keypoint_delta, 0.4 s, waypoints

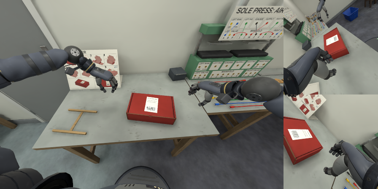R 277 362 324, -7 98 16, -38 -17 91, 55, tips 15 12 124, 21 82 125, 4 82 125, -13 82 121, -28 84 109. L -187 368 389, 2 100 -7, -100 2 -5, 28, tips 15 -25 124, 21 -68 125, 4 -68 125, -12 -69 121, -27 -71 109. Base. Head 6 46. Camera 544, 0 72 70, 100 0 0

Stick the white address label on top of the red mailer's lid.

done
